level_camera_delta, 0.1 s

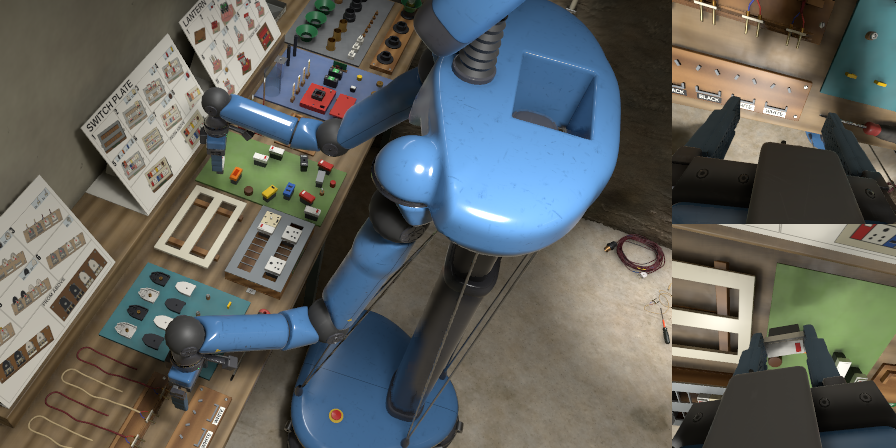R -175 1406 1284, 0 100 1, -1 -1 100, 43. L -158 1381 599, 0 100 0, 28 0 96, 94. Base. Camera 1508, 9 79 61, 99 -11 0

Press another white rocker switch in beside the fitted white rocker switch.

R526495458499474499491 L501500500 B500500500
